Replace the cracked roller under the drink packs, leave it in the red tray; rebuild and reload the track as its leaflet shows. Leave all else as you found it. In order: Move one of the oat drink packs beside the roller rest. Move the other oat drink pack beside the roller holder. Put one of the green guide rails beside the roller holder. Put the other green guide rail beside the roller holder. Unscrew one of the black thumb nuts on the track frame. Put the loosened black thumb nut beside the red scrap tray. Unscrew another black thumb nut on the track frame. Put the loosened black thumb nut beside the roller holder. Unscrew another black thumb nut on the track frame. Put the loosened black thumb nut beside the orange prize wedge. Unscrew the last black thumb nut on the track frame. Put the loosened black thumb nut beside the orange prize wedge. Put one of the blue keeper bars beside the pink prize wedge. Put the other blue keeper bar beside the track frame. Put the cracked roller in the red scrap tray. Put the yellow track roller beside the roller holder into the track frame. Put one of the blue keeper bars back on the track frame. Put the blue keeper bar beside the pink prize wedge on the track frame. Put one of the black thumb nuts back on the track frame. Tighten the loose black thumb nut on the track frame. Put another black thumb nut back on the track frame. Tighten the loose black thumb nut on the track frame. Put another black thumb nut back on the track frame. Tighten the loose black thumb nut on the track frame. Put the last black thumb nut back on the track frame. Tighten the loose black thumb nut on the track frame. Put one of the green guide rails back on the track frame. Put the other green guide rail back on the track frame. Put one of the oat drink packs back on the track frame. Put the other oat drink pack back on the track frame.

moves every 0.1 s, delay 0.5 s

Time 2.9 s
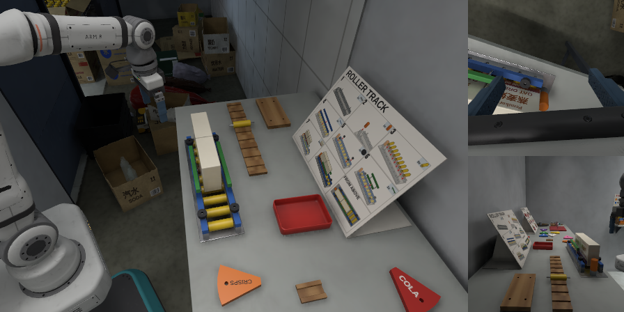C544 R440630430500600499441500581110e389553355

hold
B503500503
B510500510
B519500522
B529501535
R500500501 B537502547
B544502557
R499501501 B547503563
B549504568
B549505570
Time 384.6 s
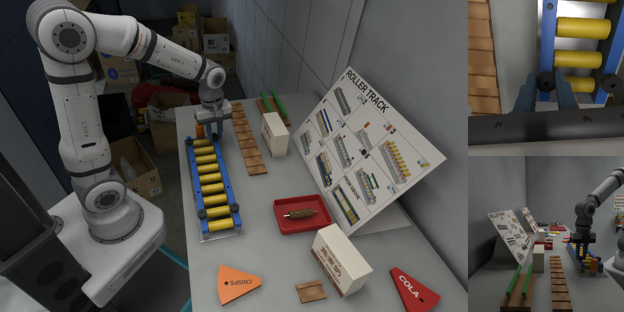C544 R484660434500600499401500483023e422552385

R501500501501554500500
R501500501501554499500
R501500501501553499500
R501500501501553500500
R501500500501554500500
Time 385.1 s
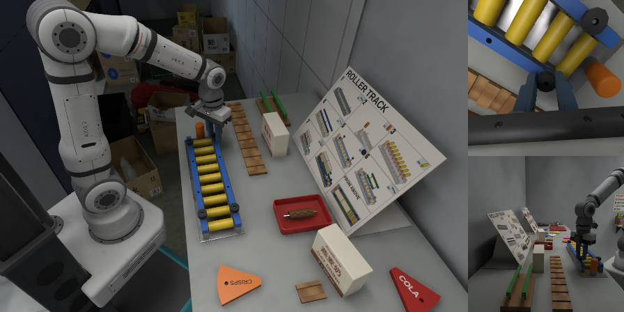C544 R483660434500600499433500574023e422552385

R501500500501554500500
R501500500501553500500
R501500500500553500500
R501500500500554500500
R501500499501554499500
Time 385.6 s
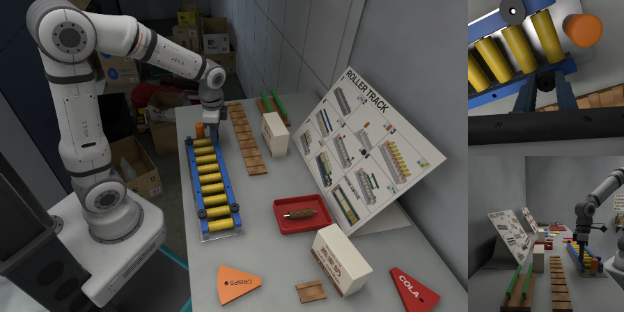C544 R483660434500600500527501596023e422552385

R501500499500553499500
R501500499500553500500
R501500499500553500500
R500500499500550500500
R500500499500531500500
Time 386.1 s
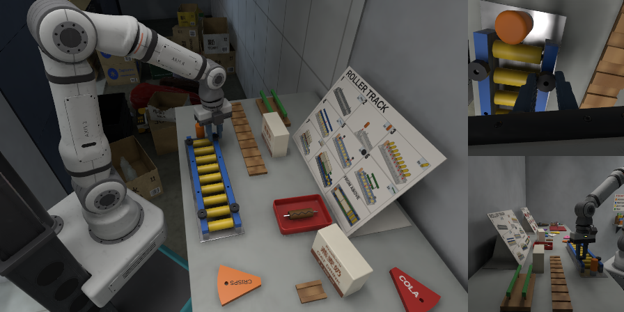C544 R483660434500600500596500528023e422552385

R500500499500511500500
hold
hold
R500500499500500500510
hold
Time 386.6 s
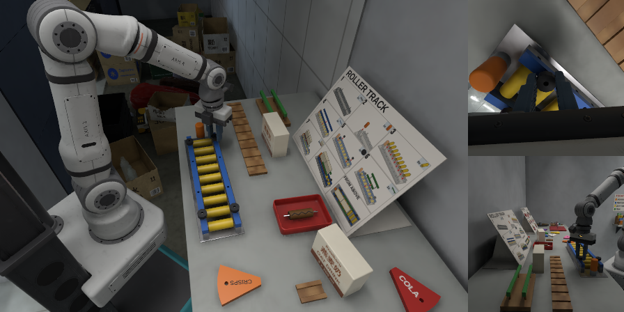C544 R484660434500600500584500445023e422552385

hold
hold
R500499500500496500500
R500499500500478500500
R500500501500458500500
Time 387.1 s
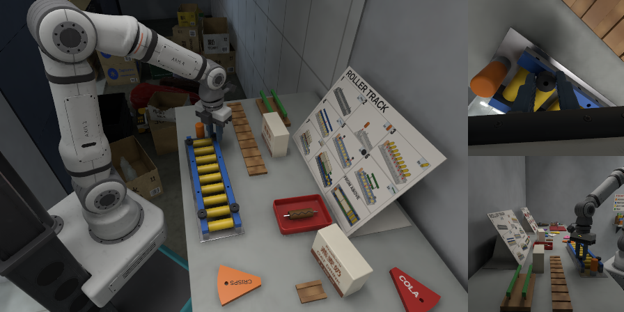C544 R484660434500600500582500443033e422552385

R500500501500449500500
R500500500500448499500
R500500499500448499500
R499500500500448500500
R500500500500448500500
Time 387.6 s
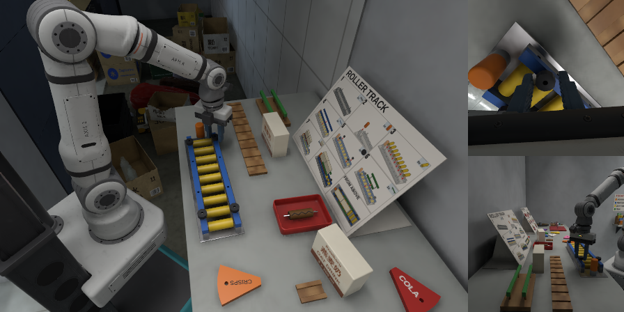C544 R484660434500600500596500473033e422552385

R500500500499448500500
R500500500499448500500
R500500500500448500500
R500500500500449500500
R500499500500449500500
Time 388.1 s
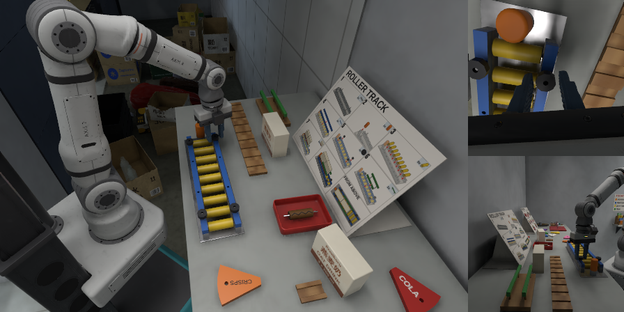C544 R484660434500600500576500565033e422552385

R500500500500448500500
R500500499500448500500
R500500500500448499500
R500499500500448499500
R500500500499448500500
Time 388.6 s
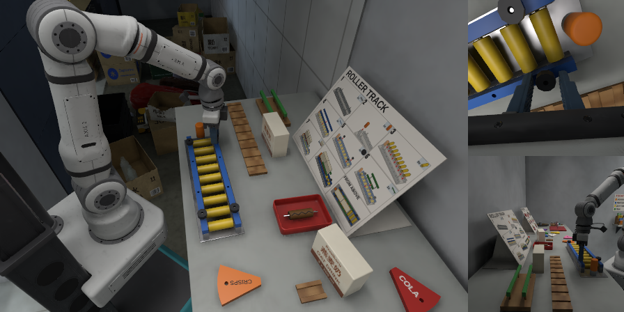C544 R484660434500600500489500599033e422552385

R500500500499448500500
R500500500500448500500
R500499500500448500500
R500500500500448499500
R500500500500448499500
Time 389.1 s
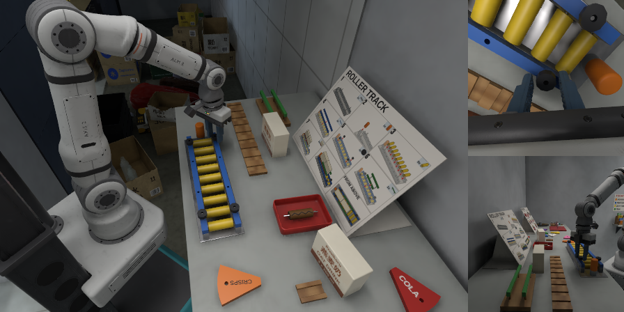C544 R484660434500600500411500546033e422552385

R500500500500448500500
R500500500499448500500
R500500500500448500500
R500499500500448500500
R500500500500449499500
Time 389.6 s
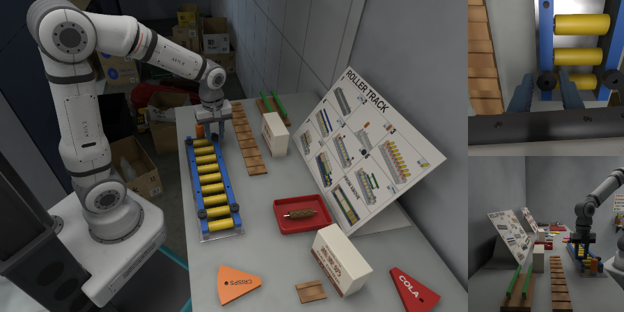C544 R484660434500600500413500451033e422552385

R500500500500452499500
R500500499500470500500
R500500500500489500500
hold
hold
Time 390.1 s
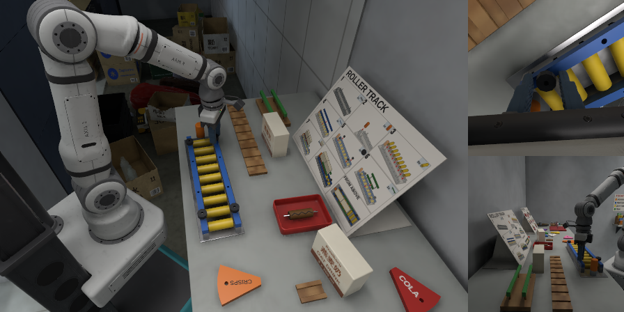C544 R484660434500600500492500400033e422552385

R500499499500501500486
hold
R500500500
hold
hold
hold
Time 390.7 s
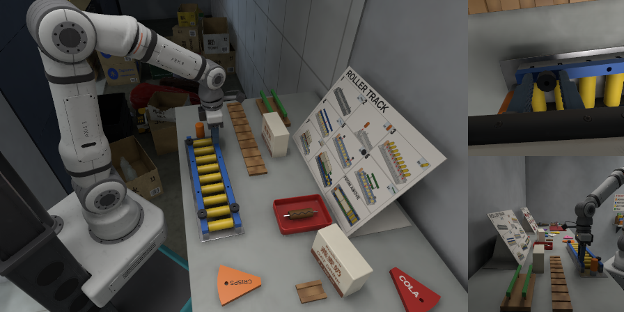C544 R484660434500600500519500402033e422552385

R500500500500504500494
R500500500500523500500
R500500500500543500500
R500500500500553500500
R500500500501555500500
R500500500501556500500
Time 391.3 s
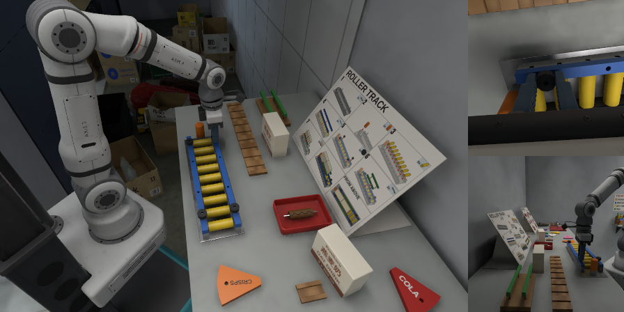C544 R484660434500600500518500402024e422552385

R500500500501556500500
R500500500501556500500
R500500500501555500500
R500500501501555500500
R500500501501556500500
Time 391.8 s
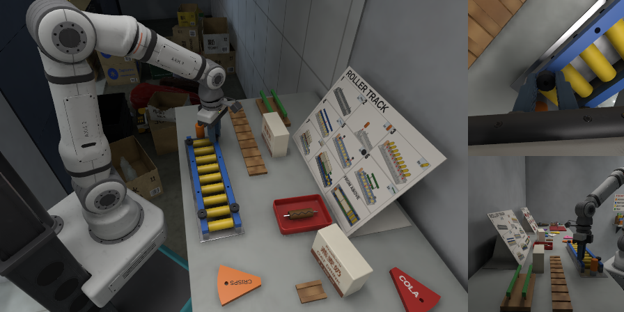C544 R484660434500600500438500422023e422552385

R500500501501556500500
R501500501501555500500
R501500500501555500500
R501500500501556500500
R501500500501556500500
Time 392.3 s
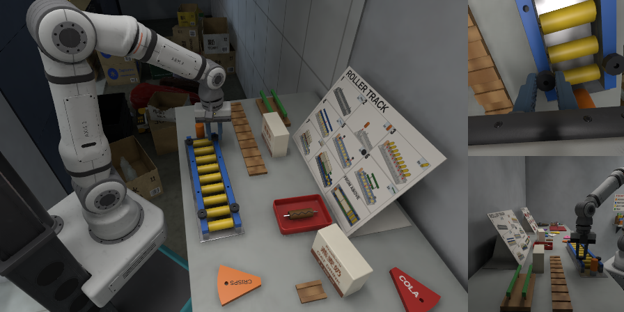C544 R483660434500600499401500515023e422552385

R501500500501555500500
R501500500501555500500
R501500500501556500500
R501500500501556500500
R501500500501555499500
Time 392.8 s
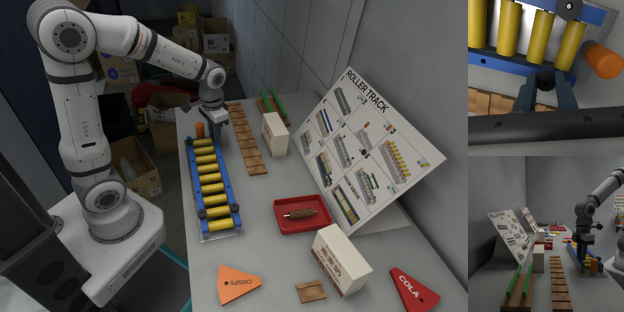C544 R483660434500600499464500593023e422552385

R501500500501555499500
R501500500501556500500
R501500500500556500500
R501500500500555500500
R500500500500555499500
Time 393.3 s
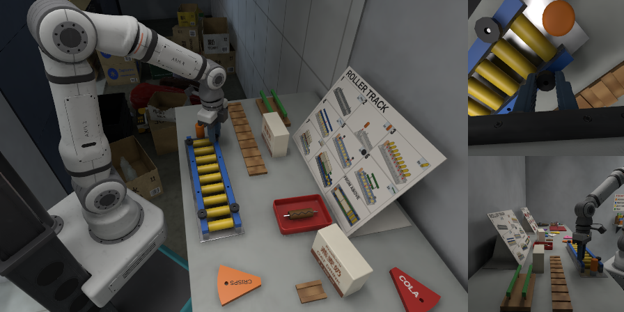C544 R483660434499600500563501578023e422552385

R500500500500552500500
R500500500501533500500
hold
hold
R500500500500500500500
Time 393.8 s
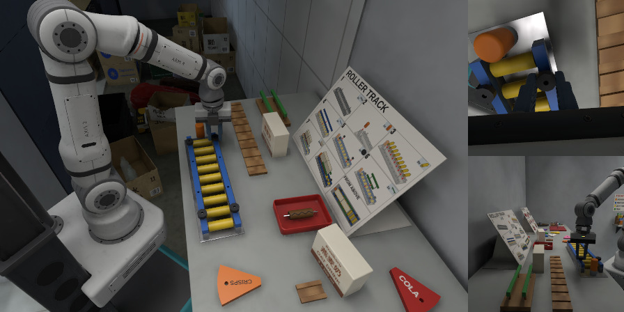C544 R484660434500600500599500485023e422552385

hold
hold
R500500500500500500510
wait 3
R500500500500496500500
R500500500500478500500
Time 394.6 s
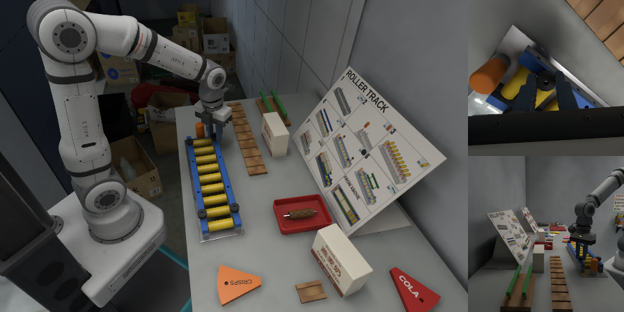C544 R484661434500600500585500448023e422552385

R500500500500459500500
R500500500500450499500
R500500500500448499500
R500500500500448500500
R500500500500448500500
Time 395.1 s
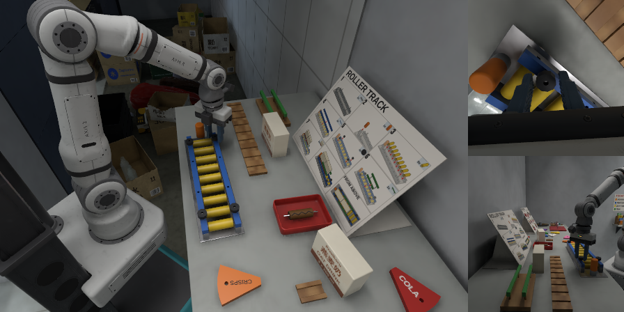C544 R484661434500600500589500454033e422552385

R500500500500448500500
R500499500499448500500
R500500500499448500500
R500500500500448500500
R500500499500448500500
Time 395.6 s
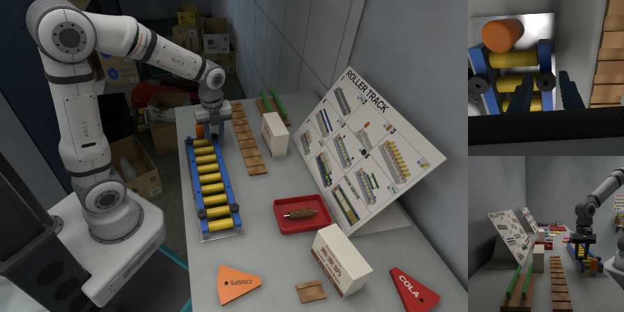C544 R484661434500600500590500545033e422552385

R500500500500448500500
R500500500500448500500
R500499500500449500500
R500499500500449499500
R500500500500448499500
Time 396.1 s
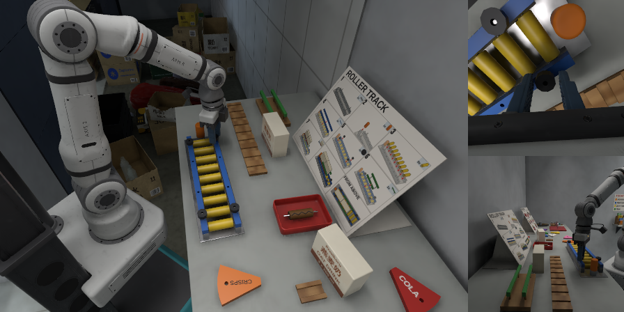C544 R484661434500600500512500599033e422552385

R500500500499448500500
R500500500499448500500
R500500500500448500500
R500500500500448500500
R500500500500448499500
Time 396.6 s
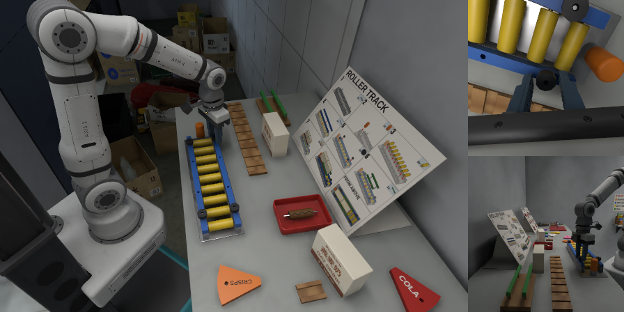C544 R484661434500600500425500566033e422552385

R500500500500448499500
R500499499500448500500
R500500500500448500500
R500500500500448500500
R500500500499448499500
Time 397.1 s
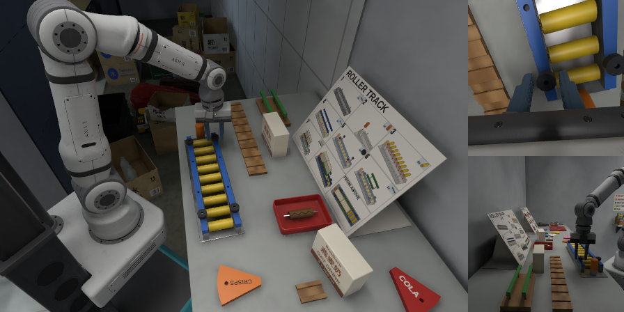C544 R484661434500600500403500474033e422552385

R500500500500448499500
R500500500500452500500
R500499500500470500500
R500500500
hold
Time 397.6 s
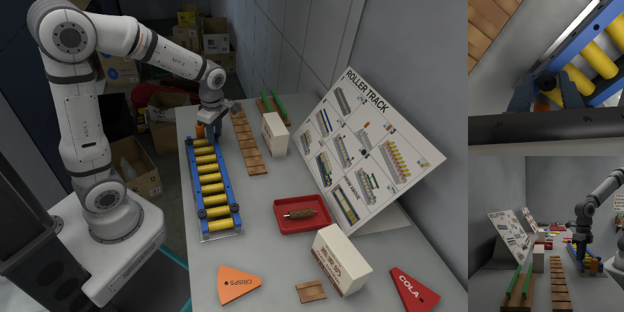C544 R484661434500600500468500405033e422552385

R500500500500500500500
hold
R500500500500500500485
hold
hold
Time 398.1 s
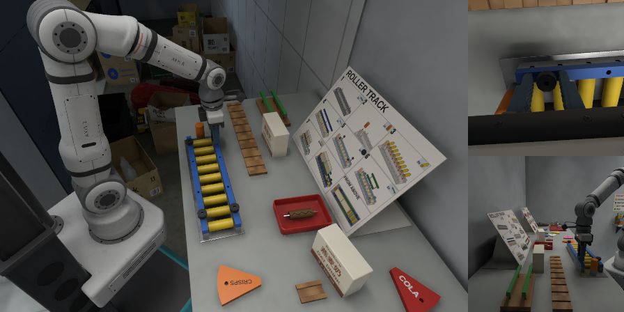C544 R484661434500600500524500403033e422552385

hold
hold
hold
R500499500500504500494
R500499500500524500500
R500499500500544500500
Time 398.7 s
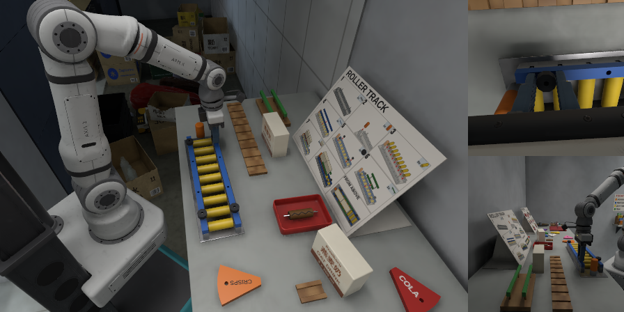C544 R484661434500600500524500403024e422552385

R500499500500553500500
R500499500500555500500
R500499500501556500500
R500499501501556500500
R500499501501555500500
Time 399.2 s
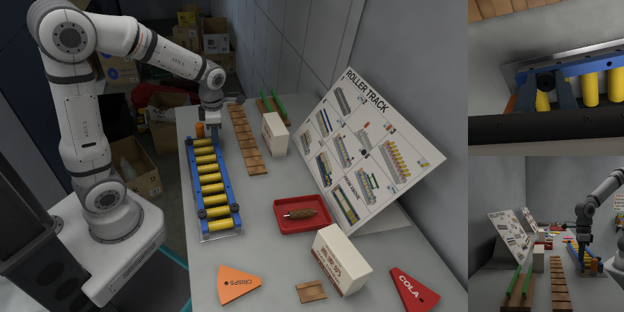C544 R484661434500600500490500401023e422552385

R500499501501555500500
R500499501501556500500
R500499501501556500500
R500499501501555500500
R501499501501555500500
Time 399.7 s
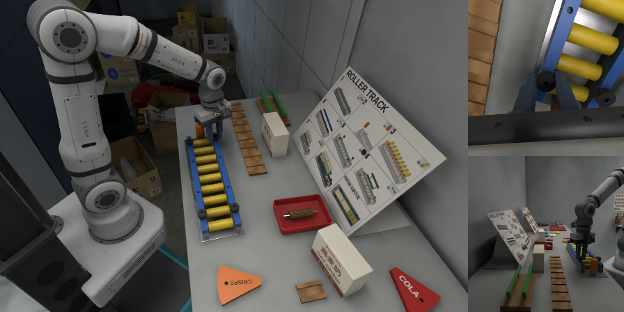C544 R484661434500600499409500459023e422552385

R501499501501556500500
R501499501501556500500
R501499501501555500500
R501499501501555499500
R501499500501556499500
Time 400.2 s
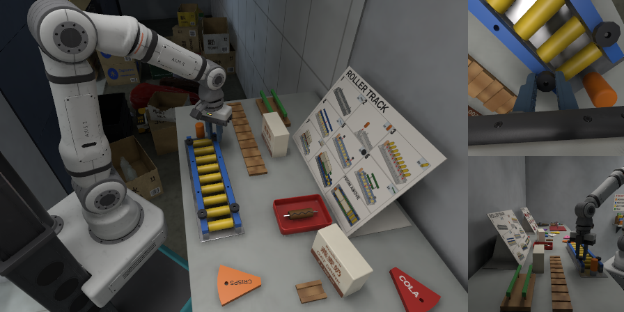C544 R483661434500600499419500558023e422552385

R501499500501556500500
R501499500501556500500
R501499500501556499500
R501499500501555499500
R501499500501555500500
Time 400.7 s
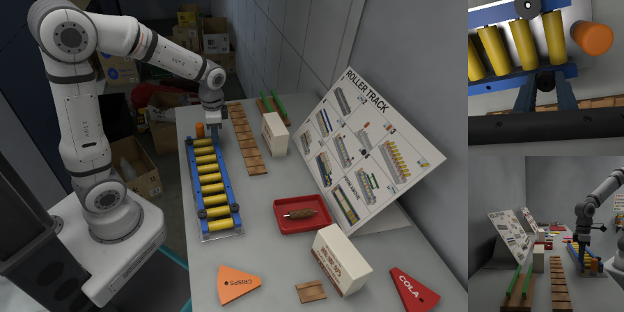C544 R483661434500600499510501600023e422552385

R501499500501556500500
R501499500500556500500
R501499500500555500500
R500499500500551500500
R500499500500532500500
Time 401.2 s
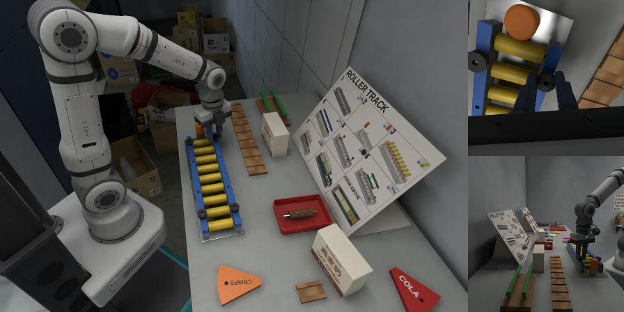C544 R483661434500600500591501541023e422552385

R500499500500512500500
hold
hold
hold
hold
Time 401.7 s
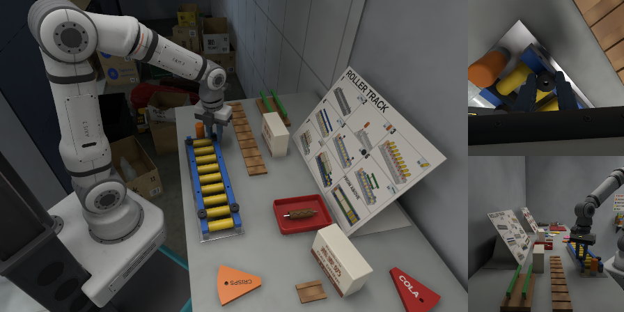C544 R484661434500600500589500454023e422552385

hold
hold
hold
R500499500500500500510
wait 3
R500500500500488500500
R500500500500467500500
R500500500500453499500
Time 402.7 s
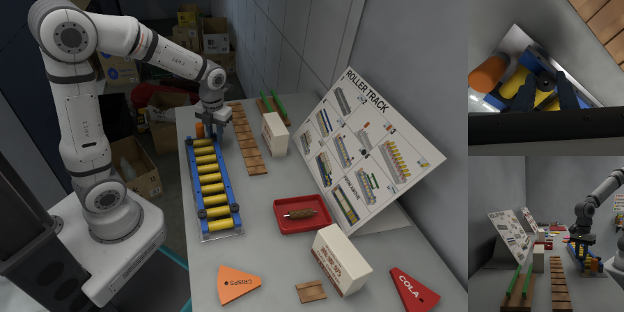C544 R484661434500600500588500452034e422552385

R500499500500449499500
R499499499500448500500
R500500499500448500500
R500500500500448500500
R500500500499448500500
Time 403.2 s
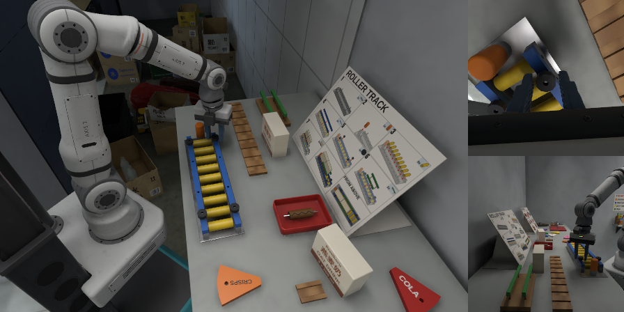C544 R484661434500600500600500492033e422552385

R500500500499448500500
R500500500500448500500
R500500500500448500500
R500500500500448500500
R500500500500448500500
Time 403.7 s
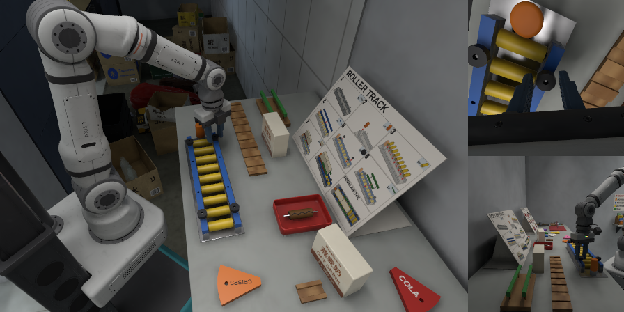C544 R484661434500600500562500579033e422552385

R500499500500448500500
R500499500499448499500
R500500500499448499500
R500500500500448500500
R500500500500449500500
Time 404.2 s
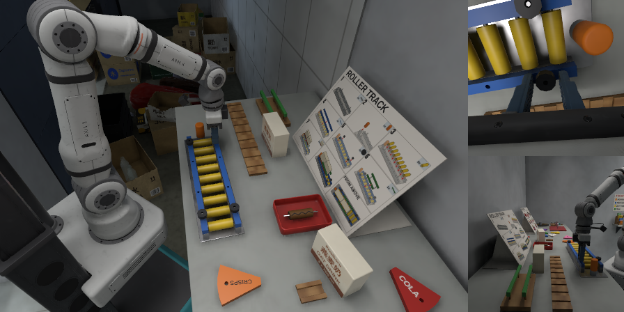C544 R484661434500600500469500595033e422552385

R500500500500449500500
R500500500500448500500
R500500500500448500500
R500500500499448499500
R500500500499448499500
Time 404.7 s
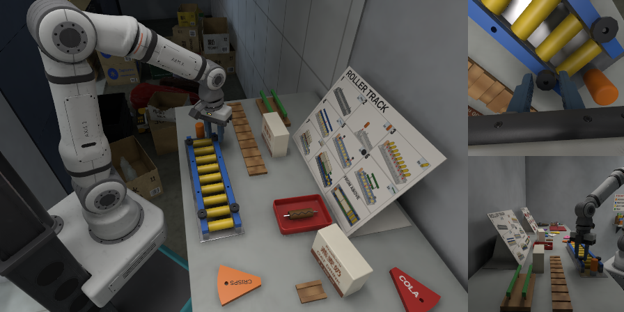C544 R484661434500600500404500527033e422552385

R500499500500448500500
R500499500500448500500
R500500500500448500500
R500500500500448500500
R500500499500448500500
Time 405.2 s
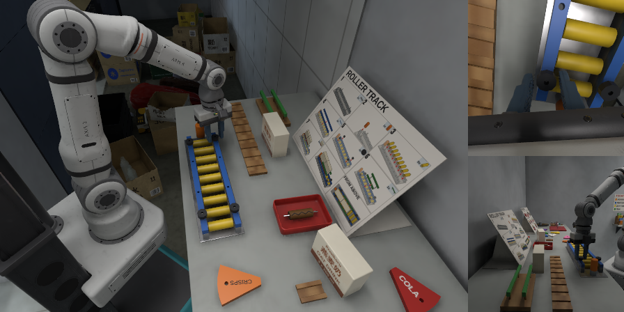C544 R484661434500600500424500435033e422552385

R500500500500460500500
R500500500500481500500
hold
hold
hold
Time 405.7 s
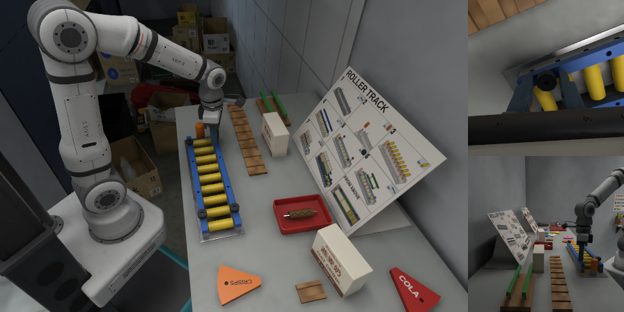C544 R484661434500600500512500401033e422552385

hold
hold
hold
hold
R500500500500500500485
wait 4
R500500500500500500494
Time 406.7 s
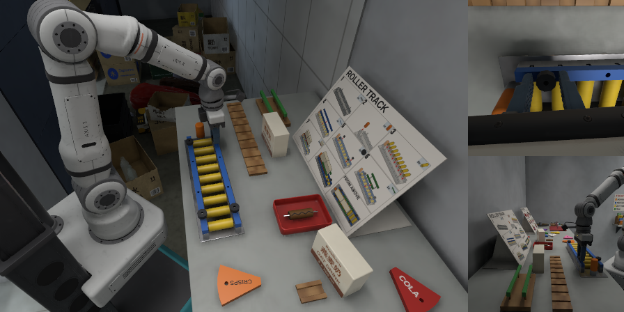C544 R484661434500600500528500404033e422552385

R500500500500512500500
R500500500500534500500
R500500500500550500500
R500500500500555500500
R500500500500556500500
R500500500500555500500
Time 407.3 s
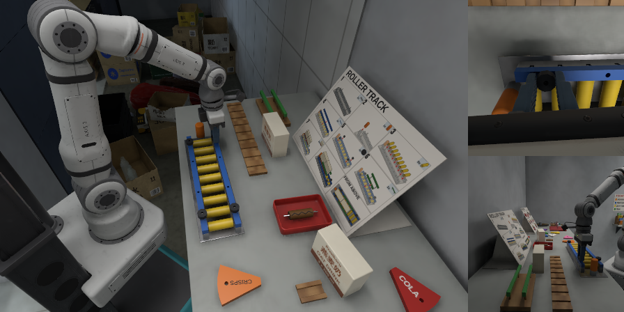C544 R484661434500600500526500404023e422552385

R500500501500555500500
R500500501501556500500
R500500501501556500500
R500500501501555500500
R500500501501555500500
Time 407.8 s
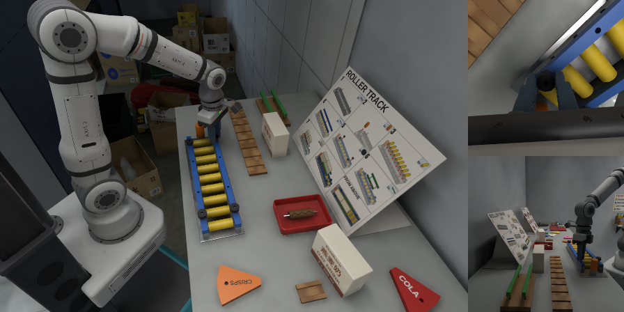C544 R484661434500600500437500422023e422552385

R500500501501556500500
R500500501501556500500
R500500501501556500500
R501500501501555500500
R501500501501555500500
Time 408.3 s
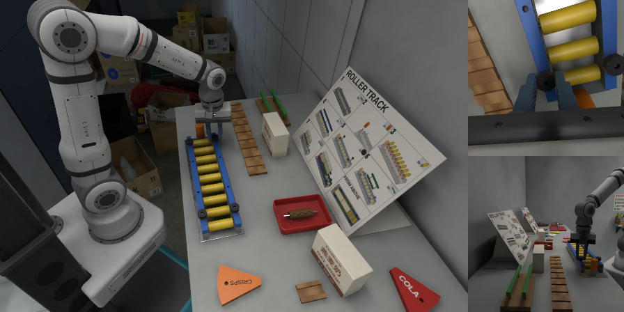C544 R483661434500600499401500515023e422552385

R501500500501556500500
R501500500501556500500
R501500500501555500500
R501500500501555500500
R501500500501556500500
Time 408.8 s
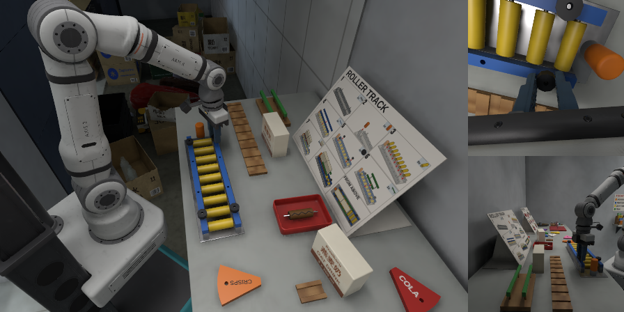C544 R483661434500600499463500593023e422552385

R501500500500556500500
R501500500500555500500
R501500500500555499500
R500500500500556499500
R500500500500556500500
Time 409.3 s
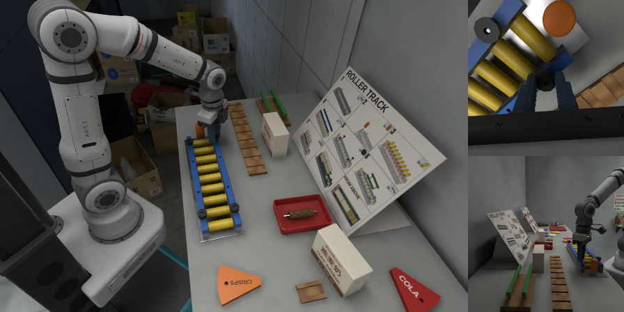C544 R483661434500600500562501578023e422552385

R500500500500543500500
R500500500500521500500
hold
hold
R500500500500500500510
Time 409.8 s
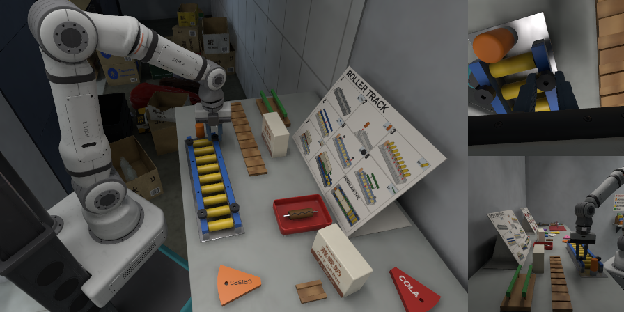C544 R484661434500600500599500485023e422552385

hold
hold
hold
R500500500500496500500
R500500500500478499500
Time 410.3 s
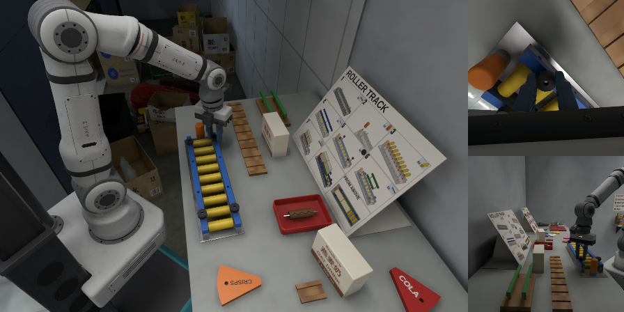C544 R484661434500600500590500457023e422552385

R500500500500458499500
R500500500500450500500
R500500500500448500500
R500500500500448500500
R500500499500448500500
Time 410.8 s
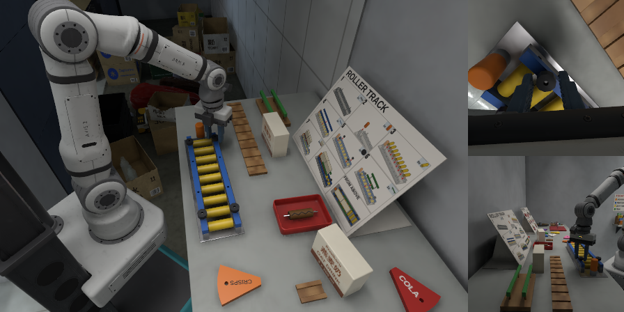C544 R484661434500600500593500463033e422552385

R500500500500448500500
R500500500500448500500
R500499500499448500500
R500499500499448500500
R500500500500448500500
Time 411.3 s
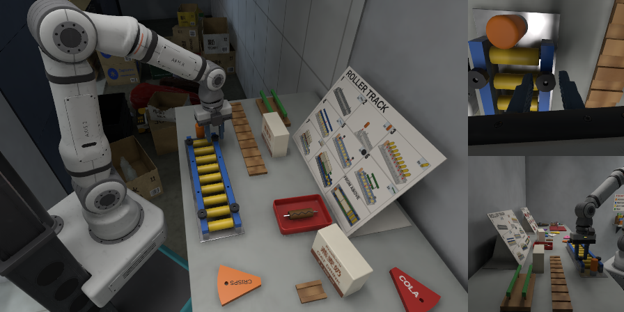C544 R484661434500600500584500554033e422552385

R500500500500448500500
R500500500500448500500
R500500500500448500500
R500500500500449499500
R500500500500449499500
